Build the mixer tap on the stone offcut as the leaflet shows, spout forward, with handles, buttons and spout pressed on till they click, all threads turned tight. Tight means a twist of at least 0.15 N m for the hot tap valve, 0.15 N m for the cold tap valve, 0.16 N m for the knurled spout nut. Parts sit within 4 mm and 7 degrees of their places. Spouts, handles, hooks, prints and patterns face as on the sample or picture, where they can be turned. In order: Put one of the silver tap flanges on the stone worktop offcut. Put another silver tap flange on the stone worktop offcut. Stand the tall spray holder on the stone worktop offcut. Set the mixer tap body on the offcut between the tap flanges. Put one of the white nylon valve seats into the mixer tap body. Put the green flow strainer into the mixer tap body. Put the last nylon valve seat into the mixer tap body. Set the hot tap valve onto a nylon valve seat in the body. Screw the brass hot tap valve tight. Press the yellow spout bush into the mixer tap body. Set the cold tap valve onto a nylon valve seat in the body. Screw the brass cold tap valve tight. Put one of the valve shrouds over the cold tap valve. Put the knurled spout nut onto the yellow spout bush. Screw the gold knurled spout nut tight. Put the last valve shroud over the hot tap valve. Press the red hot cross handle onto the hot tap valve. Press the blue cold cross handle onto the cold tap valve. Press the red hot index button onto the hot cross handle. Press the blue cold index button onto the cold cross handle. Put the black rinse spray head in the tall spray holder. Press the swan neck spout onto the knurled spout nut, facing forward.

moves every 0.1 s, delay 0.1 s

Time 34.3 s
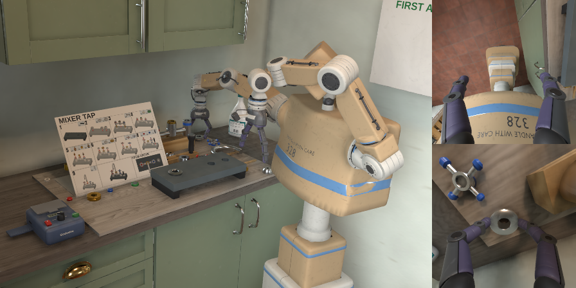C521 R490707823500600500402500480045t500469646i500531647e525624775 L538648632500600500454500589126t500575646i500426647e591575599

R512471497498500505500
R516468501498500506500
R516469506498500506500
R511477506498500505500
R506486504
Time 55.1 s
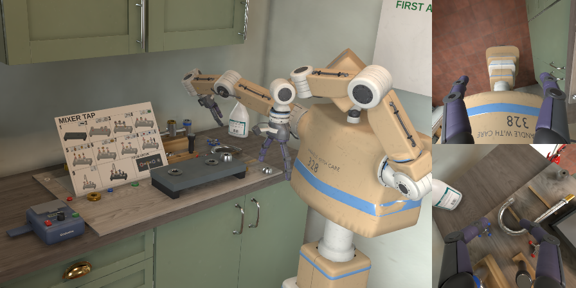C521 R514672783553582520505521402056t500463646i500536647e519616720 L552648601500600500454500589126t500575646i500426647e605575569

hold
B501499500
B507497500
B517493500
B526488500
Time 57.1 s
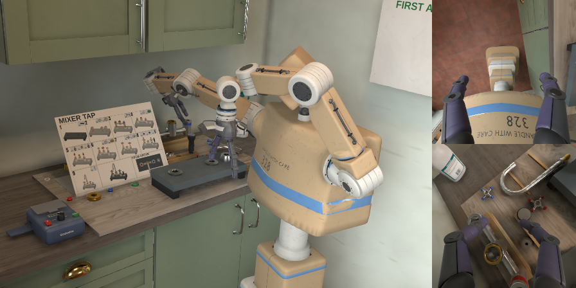C521 R474672782553582520505521402056t500463646i500536647e480616719 L513648600500600500454500589126t500575646i500426647e566575567

hold
R498499501498499504500
R492500504496498509500e507496510
R486501507492497517500e515489518
R482501509489495524500
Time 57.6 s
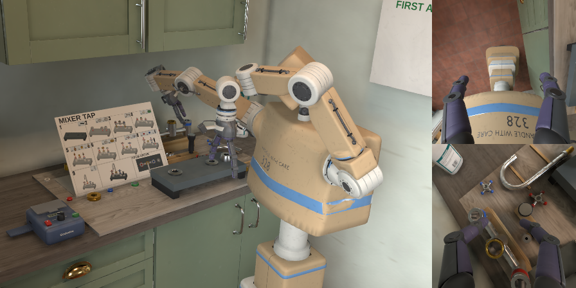C521 R471672783545587517505517402056t500463646i500536647e482615721 L513648600500600500454500589126t500575646i500426647e566575567

R481498509488494528500
R482496507489494527500
R485497504492496521500
R490499501496497513500
R495499500498498506500
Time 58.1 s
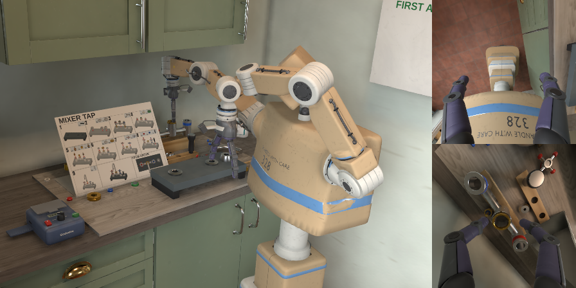C521 R460673787503600501510500400056t500463646i500536647e494609733 L513648600500600500454500589126t500575646i500426647e566575567

hold
hold
hold
R503504500
R503511502
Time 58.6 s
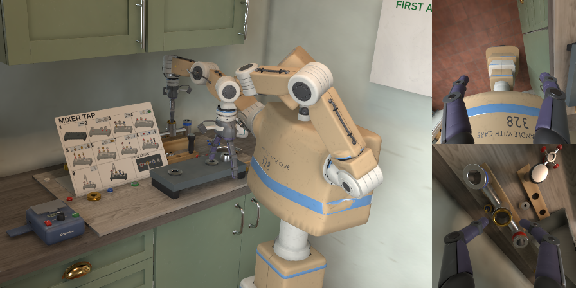C521 R459673787500600500511500401056t500463646i500536647e496609735 L513648600500600500454500589126t500575646i500426647e566575567

R503517502
R502521500t500505500i500495500
R502523498t500511498i500484497
R503523498t500504500i500496500
R503519499t500513497i500481495
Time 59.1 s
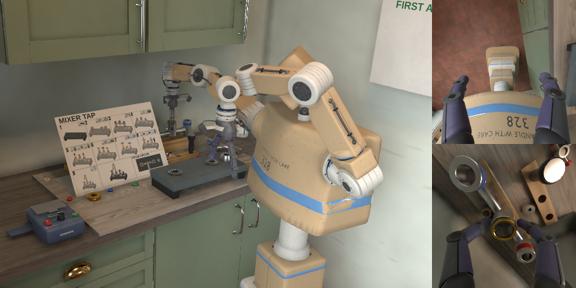C521 R459685788501600499511499401041t500470645i500528646e496613737 L513648600500600500454500589126t500575646i500426647e566575567

R502515499t500497501i500504501
R502507499t500496501
Rt500495501i500506501
hold
Rt500505500i500496500
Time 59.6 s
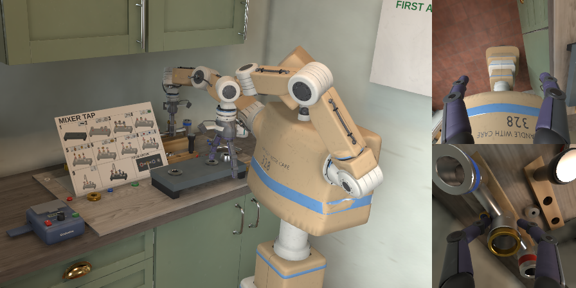C521 R459690788500600499511499401048t500467646i500532646e497616739 L513648600500600500454500589126t500575646i500426647e566575567

Rt500505500 L502499499
Rt500505500
Ri500495500
Rt500508498i500489498
Rt500525491i500466486
Rt500538481i500449469
Rt500541477i500445463
Rt500542477i500445462
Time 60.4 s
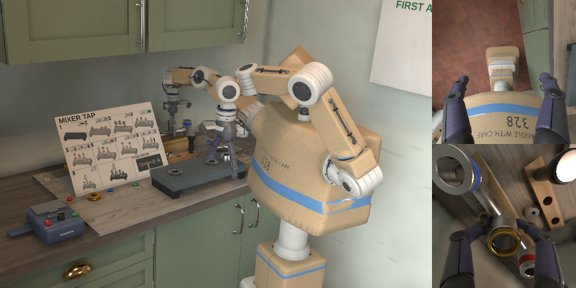C521 R459690788500600500511499401036t500474645i500527646e497616739 L513648600500600500454500589126t500575646i500426647e566575567

Rt500541477
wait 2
R503493498
R503488498
R502480498501501501500
R502473498
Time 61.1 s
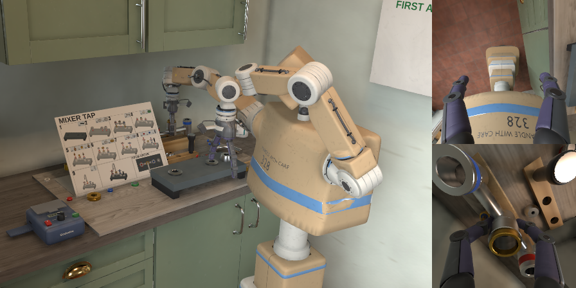C521 R459689788501600499511499401035t500475645i500527646e497615738 L513648600500600500454500589126t500575646i500426647e566575567

R503471498
R503469498
R503470498
R502473498
R502479499
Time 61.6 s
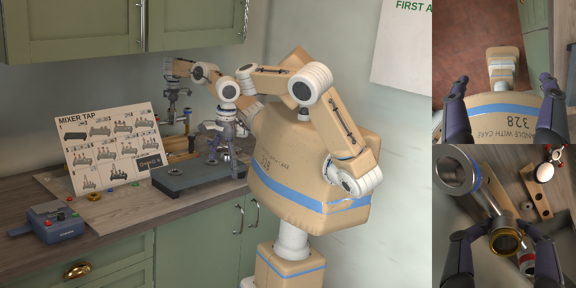C521 R459675788500600500510500401035t500475645i500527646e496610736 L513648600500600500454500589126t500575646i500426647e566575567

R501484499
hold
hold
R503496498
hold
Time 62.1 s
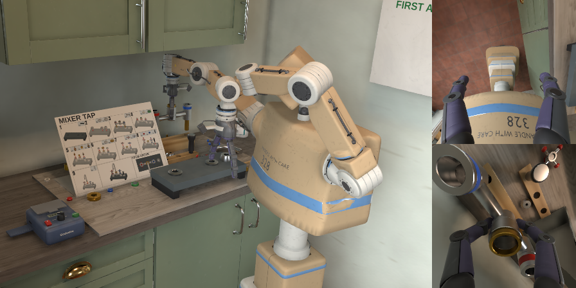C521 R458671788500600500510500401035t500475645i500527646e495610735 L513648600500600500454500589126t500575646i500426647e566575567

B500501500
B496508500
B490521500
B484534500
B480543500
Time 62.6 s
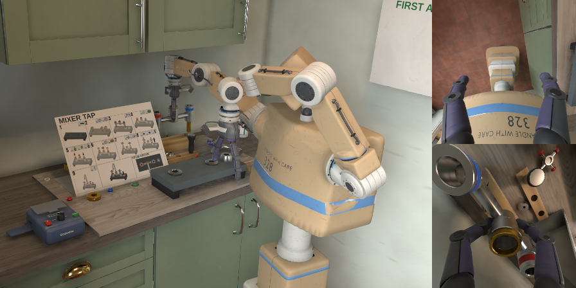C521 R463672785501600500510499401035t500475645i500527646e499609732 L517649597501600500454501589126t500575646i500426647e570575564

B477547501
R503498497 B478547501
B482539500
B487528500
R499499501 B493514500
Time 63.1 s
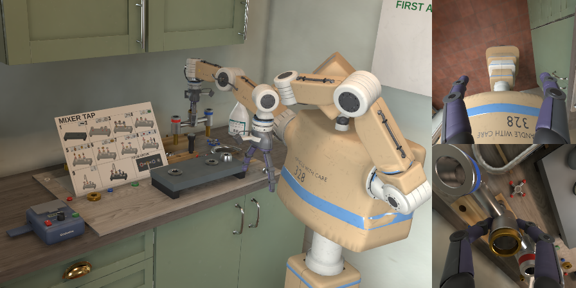C521 R484670768500600500510500401035t500475645i500527646e519610716 L539648580500600500454500589126t500575646i500426647e590575548

R499498501 B501510500
B510518500
B517532501
B521541501
B522543501
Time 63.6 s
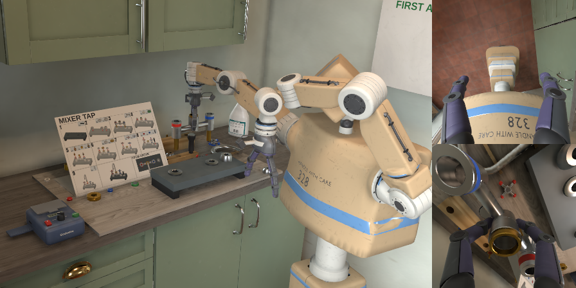C521 R485672757500600499511499401035t500475645i500527646e522609705 L540648569500600499454501589126t500575646i500426647e594575537

B520538500
B514527500
hold
hold
hold
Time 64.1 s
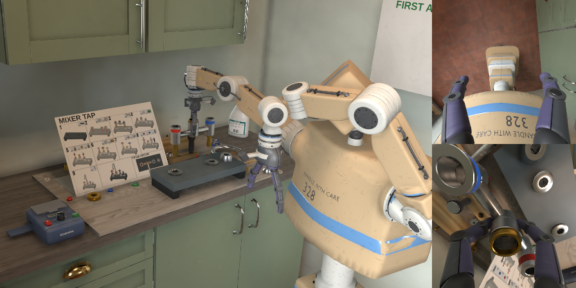C521 R485671740500600500511500401035t500475645i500527646e522611687 L540648552500600500454500589126t500575646i500426647e594575520

hold
hold
hold
hold
hold
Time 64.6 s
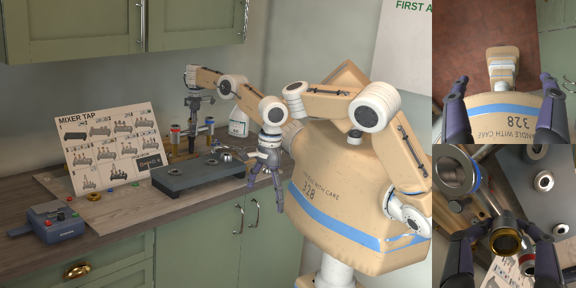C521 R485671740500600500511500401035t500475645i500527646e522609687 L540648552500600500454500589126t500575646i500426647e594575519

R503494495 L502499500
R503489487
R504484476
R505481467500501500500
R506481460
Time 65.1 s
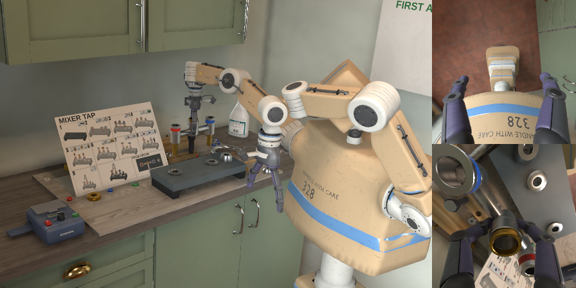C521 R485668734500600500510500401035t500475645i500527646e524604685 L540648552500600500454500589126t500575646i500426647e594575519

R507484455499501500500
R507488452499501500500
R507492452499501500500t500540478i500444461e525482501
R506498455e520489503 L502499500
R506503463499501500500e513497505
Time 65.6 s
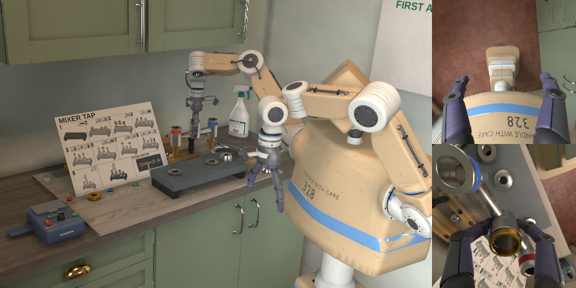C521 R488663711500600500509501400035t500475645i500527646e538589684 L540648552500600500454500589126t500575646i500426647e594575520

R504506476e506503506
R503506488e500505505
R503502495e497503502
Re497501500
hold
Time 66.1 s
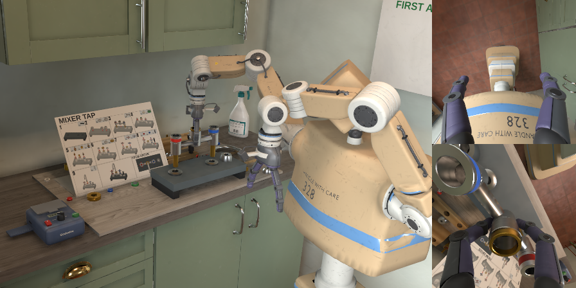C521 R489668702500600500508500400035t500475645i500527646e543589687 L540648552500600500454500589126t500575646i500426647e594575520

hold
hold
hold
R502497499
R502499500
R502500500499500500500
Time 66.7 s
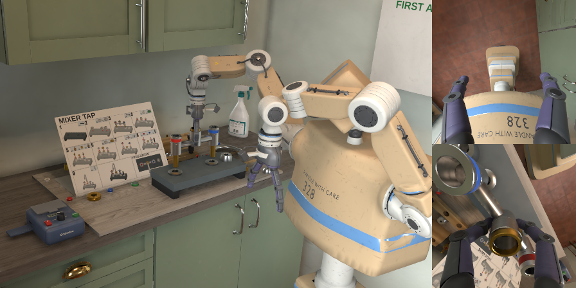C521 R489668702500600500508500400035t500475645i500527646e543589688 L540648552500600500454500589126t500575646i500426647e594575520

R501501500
R501501499
R502501499500500501500
R502501499
R502501499
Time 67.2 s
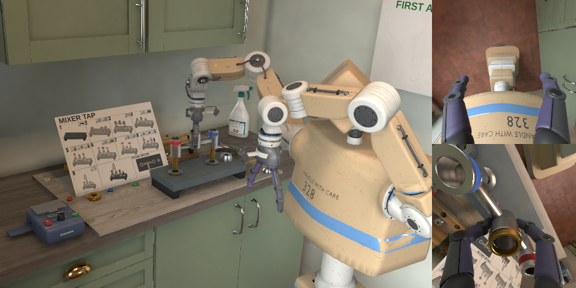C521 R489671702500600499508499400035t500474645i500527646e543591689 L540648552500600500454500589126t500575646i500426647e594575520

R502501499
R502501499
R502501499
R502500499
R502500499
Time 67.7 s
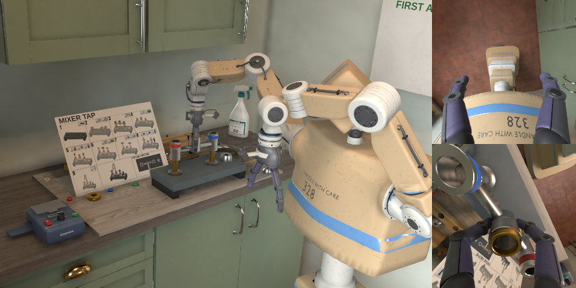C521 R488674702500600499508499400035t500474645i500527646e543593690 L540648552500600500454500589126t500575646i500426647e594575520

R503501499
R503501499
R502501499
R502501499
R502501499
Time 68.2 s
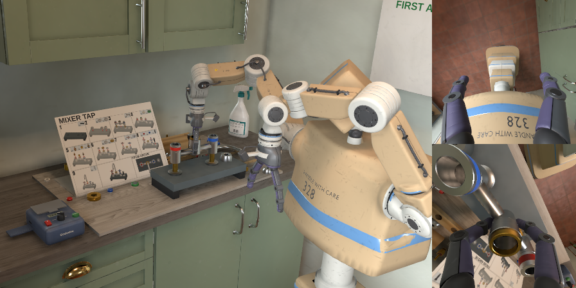C521 R489677702500600499508499400035t500474645i500527646e543594692 L540648552500600500454500589126t500575646i500426647e594575520

R502501500
R502501499
R502501499
R502500499
R502500499
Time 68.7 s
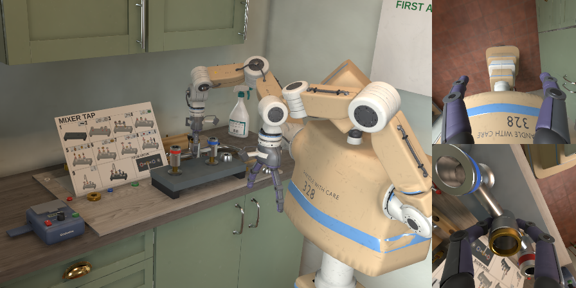C521 R489680703500600499508499400035t500474645i500527646e543596693 L540648552500600500454500589126t500575646i500426647e594575520

R502501499
R502501499
R503501499
R503501499
R502501499
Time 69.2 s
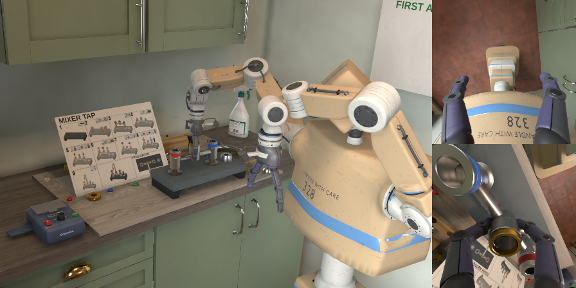C521 R489683702500600499508499400035t500474645i500527646e542598694 L540648552500600500454500589126t500575646i500426647e594575520

R502500499
R502501500
R502501499
R502501499
R502500499
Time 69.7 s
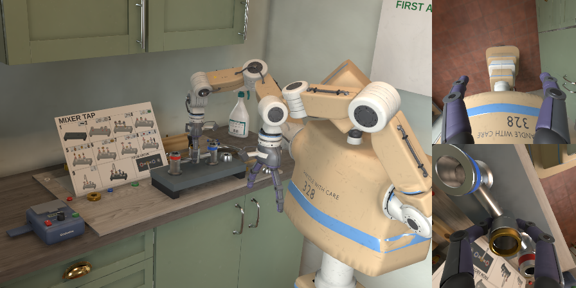C521 R489686702500600499508499400035t500475645i500527646e542599695 L540648552500600500454500589126t500575646i500426647e594575520

R502495499
hold
hold
R502496499
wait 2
Rt500538481i500446463
